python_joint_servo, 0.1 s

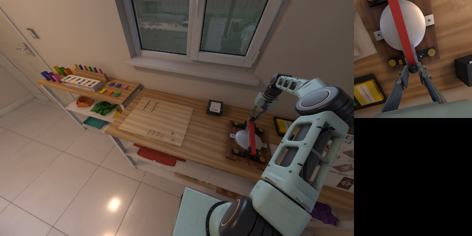R joints 27 62 30 56 -29 68 2, 669 -151 130, 1 0 -100, 3 100 0, 26. Torso joints 396. Base. Camera -11 162 730, 63 22 -75, 33 -94 0
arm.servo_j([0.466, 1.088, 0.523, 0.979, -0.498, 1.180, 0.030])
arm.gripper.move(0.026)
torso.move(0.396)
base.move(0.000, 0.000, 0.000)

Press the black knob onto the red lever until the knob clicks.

arm.servo_j([0.463, 1.099, 0.517, 0.978, -0.499, 1.179, 0.032])
arm.gripper.move(0.000)
torso.move(0.395)
